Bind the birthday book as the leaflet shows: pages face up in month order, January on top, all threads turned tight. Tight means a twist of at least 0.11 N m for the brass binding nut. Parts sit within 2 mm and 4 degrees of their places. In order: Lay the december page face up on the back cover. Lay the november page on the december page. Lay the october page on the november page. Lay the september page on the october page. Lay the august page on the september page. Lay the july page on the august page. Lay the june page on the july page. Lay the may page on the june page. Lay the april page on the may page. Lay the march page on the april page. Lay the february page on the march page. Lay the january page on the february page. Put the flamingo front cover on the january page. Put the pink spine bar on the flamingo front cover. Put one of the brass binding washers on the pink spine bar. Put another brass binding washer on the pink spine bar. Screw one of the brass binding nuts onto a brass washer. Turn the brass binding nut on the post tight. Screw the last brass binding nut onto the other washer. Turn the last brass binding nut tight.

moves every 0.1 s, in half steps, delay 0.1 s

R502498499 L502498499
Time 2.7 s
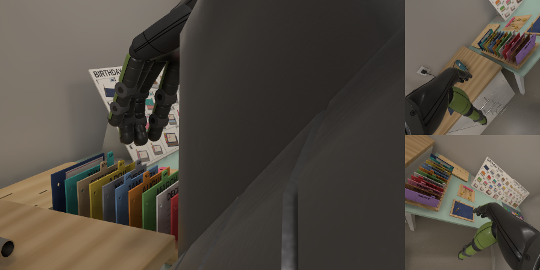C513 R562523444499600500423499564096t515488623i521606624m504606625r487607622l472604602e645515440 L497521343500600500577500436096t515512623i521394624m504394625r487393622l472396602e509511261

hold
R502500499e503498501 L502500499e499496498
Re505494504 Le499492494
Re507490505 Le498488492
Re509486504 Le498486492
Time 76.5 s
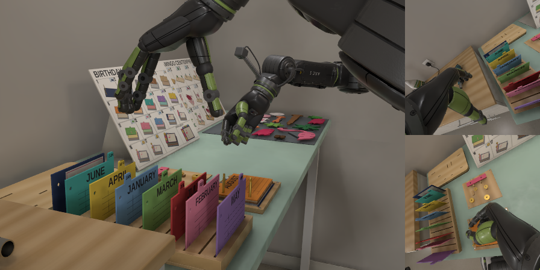C513 R515554479474546415438560551001t515535625i516558626m507543574r490540566l478539559e608526548 L489521391500600500596500471096t515512623i521394624m504394625r487393622l472396602e533498314

R486502446510490550500
R487502445508488551500
R487502445508488551500
R483508436509490548500
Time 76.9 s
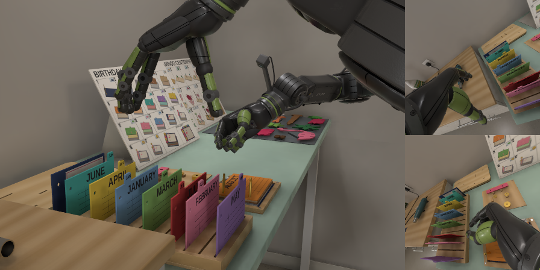C513 R512554468465541415417529548001t515535625i516558626m507543574r490540566l478539559e606533547 L489521391500600500596500471096t515512623i521394624m504394625r487393622l472396602e533498314

R478518428507492542500
R475526431504494528500e471604445
R475530443502498512500e480606436
R482526460e487580445
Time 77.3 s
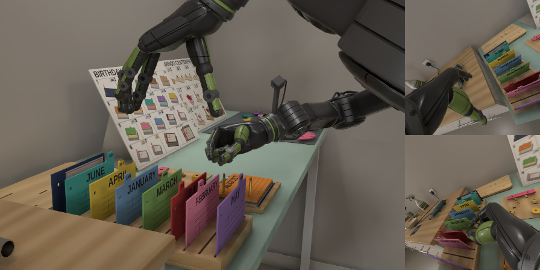C513 R507558453461534415409501542001t515535625i516558626m507543574r490540566l478539559e600551538 L489521391500600500596500471096t515512623i521394624m504394625r487393622l472396602e533498314

R490518474e495550462
R496508489e499528478
R500502496e502518487
Re502508495
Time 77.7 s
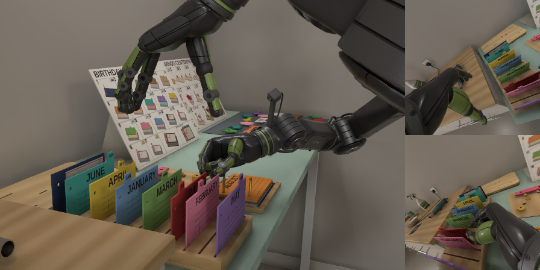C513 R504562447460534415409499542001t515535625i516558626m507543574r490540566l478539559e598564529 L489521391500600500596500471096t515512623i521394624m504394625r487393622l472396602e533498314

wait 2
R503498501
hold
R502500495
R499504489498500501500e498518485
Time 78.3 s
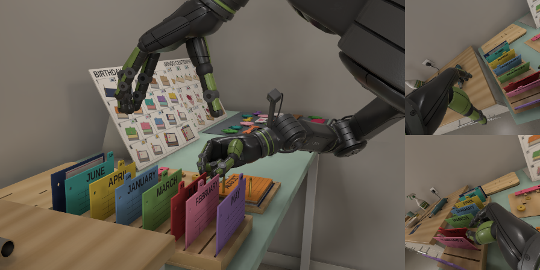C513 R503562446460534415409499542001t515535625i516558626m507543574r490540566l478539559e598565528 L489521391500600500596500471096t515512623i521394624m504394625r487393622l472396602e533498314

R497504486e497524479
R496502484e494522478
R496502489e495518480
R498502492t500506500i500495500e500514484
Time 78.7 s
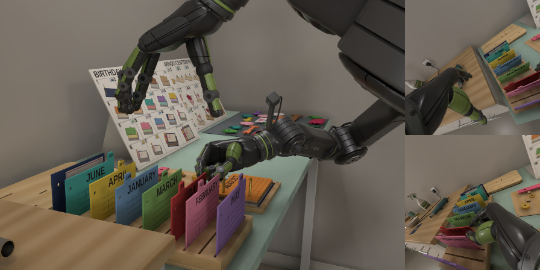C513 R502564443460534415409499542001t515535625i516558626m507543574r490540566l478539559e597569525 L489521391500600500596500471096t515512623i521394624m504394625r487393622l472396602e533498314

R500500496e500508491
Rt500506500i500494500e500504496
Rt501506498i501494498
Rt502515494i503484494m500500498r500500498l501500498
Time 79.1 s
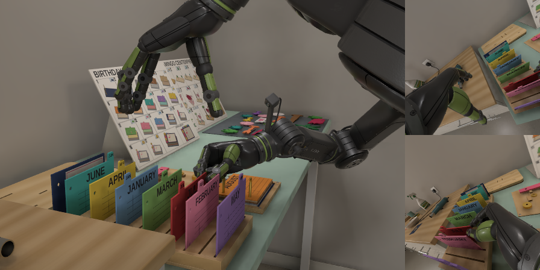C513 R502564442460534415409499542000t515539625i516555626m507543574r490540566l478539559e597571522 L489521391500600500596500471096t515512623i521394624m504394625r487393622l472396602e533498314

Rt503524489i505477488m500500497r500500497
R503496501t503526488i505475487m500500497r500500497l501500497
R503486501m500500497r500500497e498504497
R502472503m500500497r500500497l501500497e496506493
R505460509m500500497r500500497e494496501
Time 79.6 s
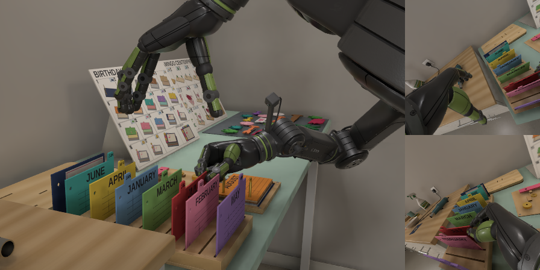C513 R502564442460534415409499542000t515541624i516553625m507543571r490540563l479539557e597571522 L489521391500600500596500471096t515512623i521394624m504394625r487393622l472396602e533498314

R510452517m500500497r500500497l500501498
R520450544m500500497r500501497l500500498
R529448571
R538448591m500500497r500501498l500501498
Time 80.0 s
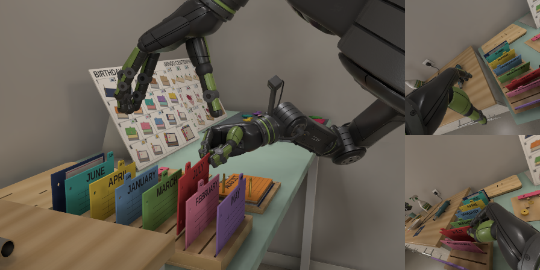C513 R504554447460534415409499542000t515541624i516553625m507544567r490540559l479540553e597567526 L489521391500600500596500471096t515512623i521394624m504394625r487393622l472396602e533498314

R542452603
R546462610499500498500
R545474608499500494500m500501499r500501499l500501499
R532488585492500477500
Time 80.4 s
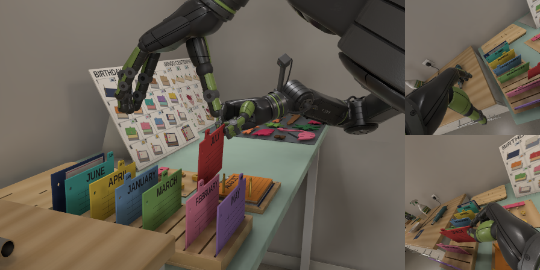C513 R513544469460534415410500543000t515541624i516553625m507544564r490541557l478541552e613549542 L489521391500600500596500471096t515512623i521394624m504394625r487393622l472396602e533498314

R518496561486502459500
R511502540484504452500m500501499r499502499
R507506528482504448500
R507506524482504448500
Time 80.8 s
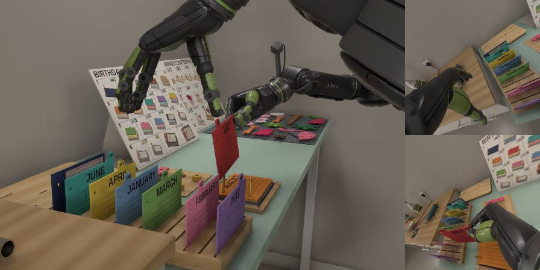C513 R518543483467536413414526544000t515541624i516553625m507545563r490542556l478541551e622533548 L489521391500600500596500471096t515512623i521394624m504394625r487393622l472396602e533498314

R507504524483502450500
R507508524483502450500
R507510524482504448500
R507516524482504448500
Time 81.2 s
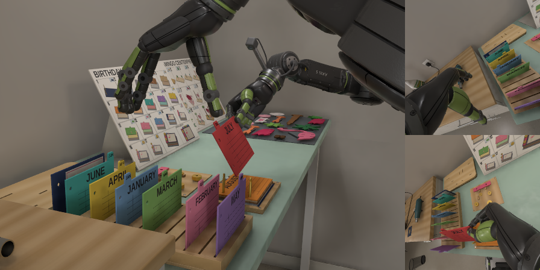C513 R519545488476535409429558540000t515541624i516553625m507546562r490543556l478541551e617533548 L489521391500600500596500471096t515512623i521394624m504394625r487393622l472396602e533498314

R507520524483504450500
R508524523485502449500
R509526525485502449500
R507528524483504450500
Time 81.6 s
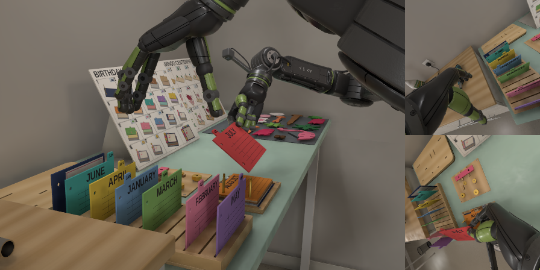C513 R521550494487528405463587531000t514541624i516553625m507546562r490543556l478541551e609534547 L489521391500600500596500471096t515512623i521394624m504394625r487393622l472396602e533498314

R507530524483504450500e463502491
R506528522484502452500e463496491
R506526519487502457500
R506526515490502466500
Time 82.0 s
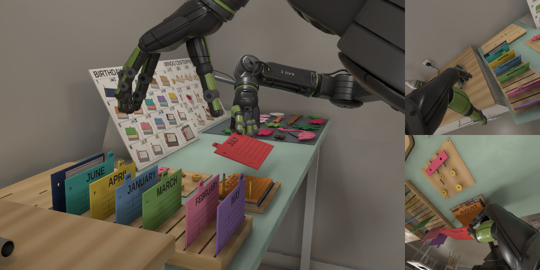C513 R522556500494519402499598519000t514541624i516553625m507546562r490543556l478541551e601534545 L489521391500600500596500471096t515512623i521394624m504394625r487393622l472396602e533498314

R506526510492502474500
R504526507494502485500
R503524501
R502516499
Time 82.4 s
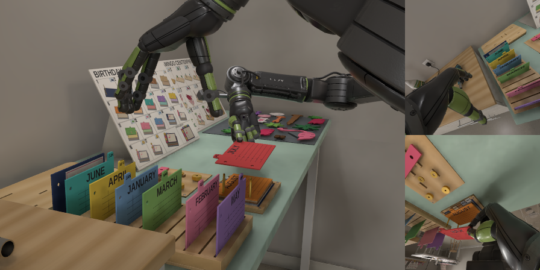C513 R523561502495514401518597513000t514541624i516553625m507546562r490543556l478541551e597536543 L489521391500600500596500471096t515512623i521394624m504394625r487393622l472396602e533498314

R502506499
Rt505525489i505476488
R502500499
hold
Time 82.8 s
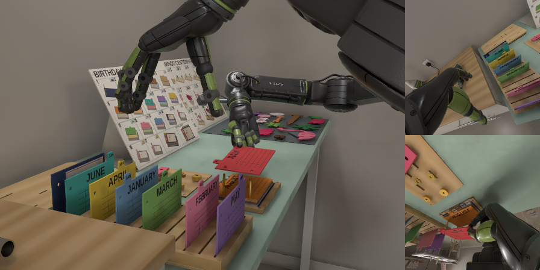C513 R523564503495513401519597512000t514541624i516553625m507546562r490543556l478541551e597537543 L489521391500600500596500471096t515512623i521394624m504394625r487393622l472396602e533498314

hold
hold
R500504500497500502500
R497512499492498502500
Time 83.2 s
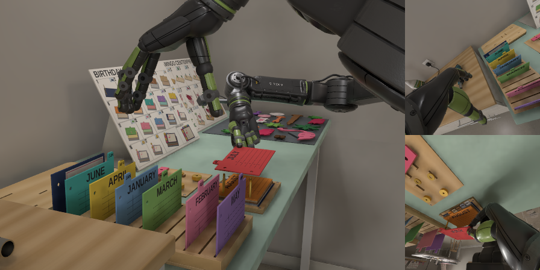C513 R523564503495513401519598512000t515541624i516553625m507545562r490543556l478541551e597537543 L489521391500600500596500471096t515512623i521394624m504394625r487393622l472396602e533498314

R499514498492498502500
R499512498
R502514499
R502516499
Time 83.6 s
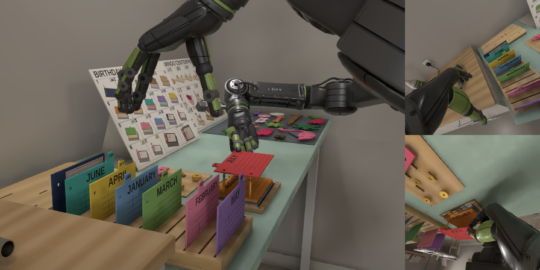C513 R522568502496509400517598508000t515541624i516553625m507545562r490543556l478541551e597539542 L489521391500600500596500471096t515512623i521394624m504394625r487393622l472396602e533498314

R500518500
R500520500
R502520499
R503516498
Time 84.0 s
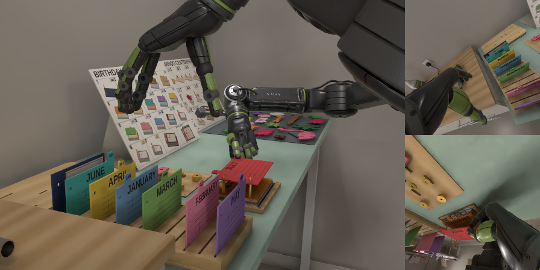C513 R522572503496509400517598508000t515541624i516553625m507545562r490543556l478541551e596541542 L489521391500600500596500471096t515512623i521394624m504394625r487393622l472396602e533498314

R503510498
hold
hold
hold
R501500497505500497500
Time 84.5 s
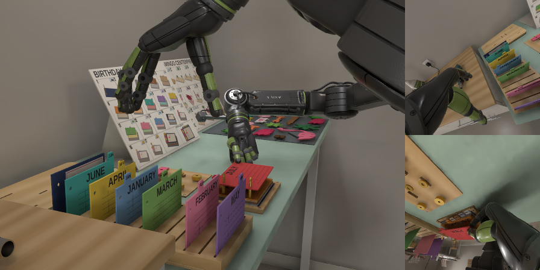C513 R522574502496509400517598508000t515541624i516553625m507545562r490543556l478541551e597542541 L489521391500600500596500471096t515512623i521394624m504394625r487393622l472396602e533498314

R501500497513500495500
R501500497515500494500
R501500497511500496500t504519492i503482492
R501500497508500498500t501507498i501494498
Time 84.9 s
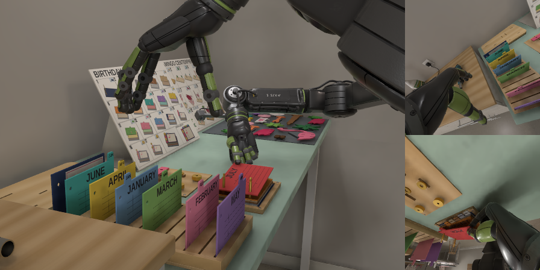C513 R522575502496516401521597515000t515541624i516553625m507545562r490543556l478541551e596541542 L489521391500600500596500471096t515512623i521394624m504394625r487393622l472396602e533498314

Rt500499500i499501500
Rt499497500i498503500
Rt500496500i499504500
hold
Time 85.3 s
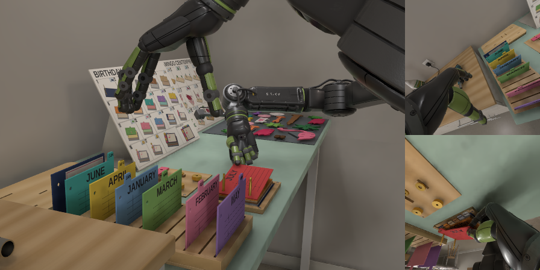C513 R522576502496520402522596518000t514540625i517555626m507545562r490543556l478541551e595540542 L489521391500600500596500471096t515512623i521394624m504394625r487393622l472396602e533498314

hold
Rt500499500
hold
R501498502503500498500
R502498503507500496500
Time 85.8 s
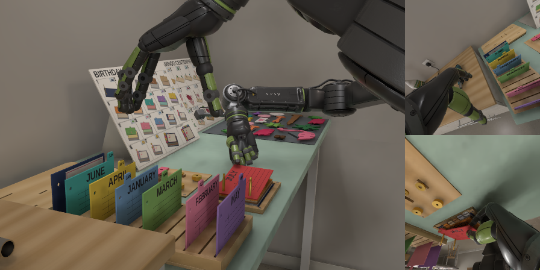C513 R522576502496519402522596518000t514536624i516558626m507545562r490543556l478541551e595540542 L489521391500600500596500471096t515512623i521394624m504394625r487393622l472396602e533498314

R504498507513500495500i500500499
R506496510519500494500
R508490518518500495500
R509482525511500496500
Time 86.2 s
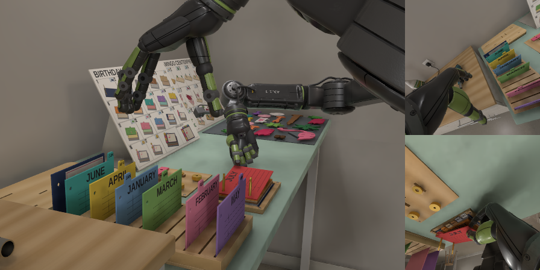C513 R523576504497529404525593527000t514536624i516558625m507545562r490543556l478541551e595538542 L489521391500600500596500471096t515512623i521394624m504394625r487393622l472396602e533498314

R508458523t500499500i500499500m500500501
R503438514501500502500i499500501m500500502r500499502l501498503
R485430497504496516500m500499504r500498506l501498505
R462434482509492532500m500499506r500498504l500499504
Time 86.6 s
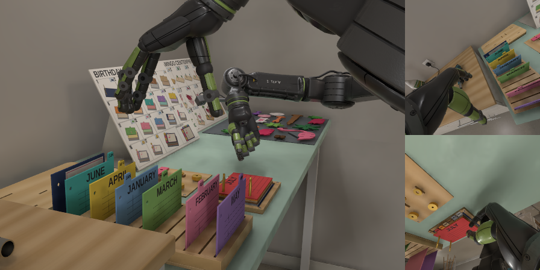C513 R524568508497533406527591532001t514536624i516558625m507545563r490543556l478541551e595534543 L489521391500600500596500471096t515512623i521394624m504394625r487393622l472396602e533498314

R445450471510492542500m500497506r500499506l500500502
R437466466510492550500m499499506r500499505l500500502
R437472466511490551500m499500505
R437476466511490551500
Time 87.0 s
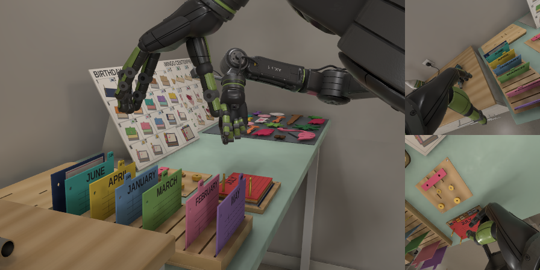C513 R513558503492539408497592539000t514535624i516558626m507543571r490541564l478540556e592532543 L489521391500600500596500471096t515512623i521394624m504394625r487393622l472396602e533498314

R436480465511492551500r500500501l501500502
R437488466511492551500m500500501
R437494466511492551500e491514492
R436498465512492553500l500500501
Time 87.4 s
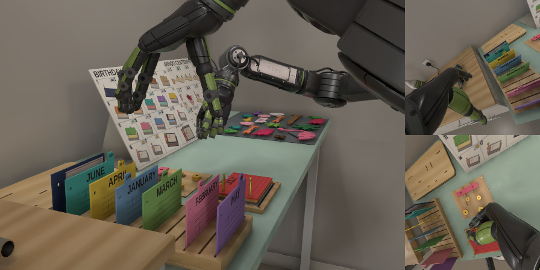C513 R500554497485542411465582545001t514535624i516558626m506544574r490540566l478539558e589534541 L489521391500600500596500471096t515512623i521394624m504394625r487393622l472396602e533498314

R436500465512492553500
R436502465511492551500
R437502469511492551500
R437502469511492551500
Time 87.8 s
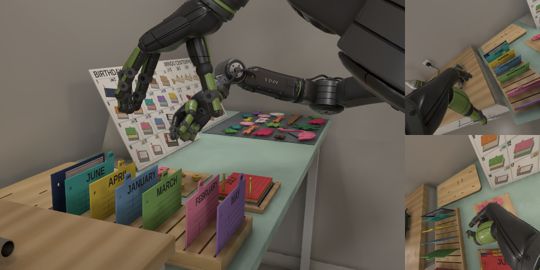C513 R484553489474542413431555547000t514535624i516558626m506543574r490540566l478539559e586539538 L489521391500600500596500471096t515512623i521394624m504394625r487393622l472396602e533498314

R437502466512492553500
R436504465511492551500
R435512454511492549500
R436522447510494542500
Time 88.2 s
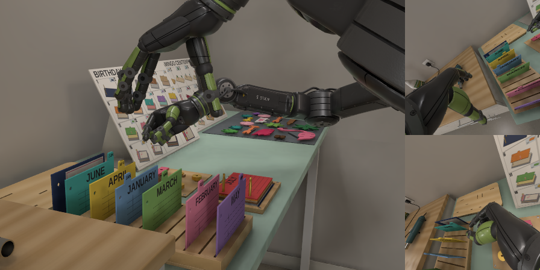C513 R469554482465538414413520545000t514535624i516558626m506543574r490540566l478539559e580546531 L489521391500600500596500471096t515512623i521394624m504394625r487393622l472396602e533498314

R450532443506498527500
R465536446501500511500
R481528458500500504500
R490518474
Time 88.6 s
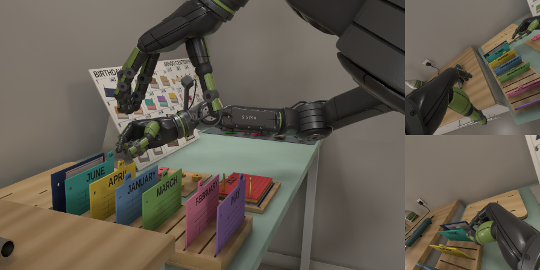C513 R457559470460534415409499542000t514535624i516558626m506543574r490540566l478539559e572553520 L489521391500600500596500471096t515512623i521394624m504394625r487393622l472396602e533498314

R496510489
hold
hold
hold
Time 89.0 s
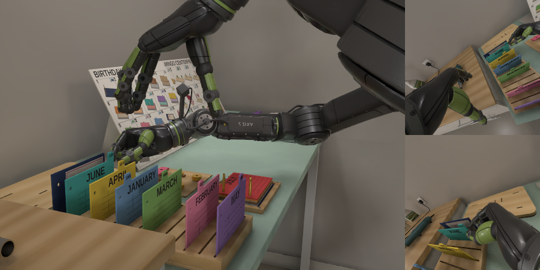C513 R455562466460534415409498542000t514535624i516558626m506543574r490540566l478539559e570554517 L489521391500600500596500471096t515512623i521394624m504394625r487393622l472396602e534498314

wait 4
R500498496
R499502489499500498500
R496504484
R496502484
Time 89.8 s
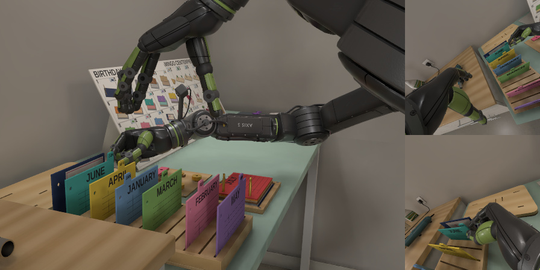C513 R455563465460534415409500542000t514535624i516558626m506543574r490540566l478539559e569554516 L489521391500600500596500471096t515512623i521394624m504394625r487393622l472396602e534498314

R497500486
R498502492t501505500i501494500
R501500497
R502498499t500505500i501493499
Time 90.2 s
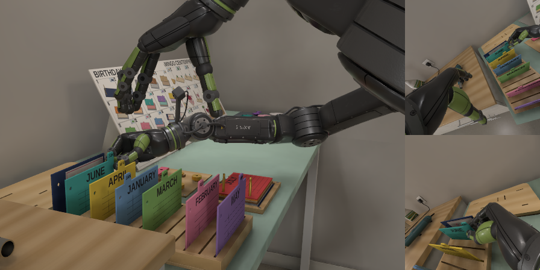C513 R453564462460534415409499542000t515538624i516556627m506543574r490540566l478539559e568554514 L489521391500600500596500471096t515512623i521394624m504394625r487393622l472396602e534498314

Rt500502500
Rt501510497i502488496m500500499r500500499
Rt502519492i504479492m500500497r500500497l501500497
R503494501t503526488i505473487
R503484501m500500497r500500497
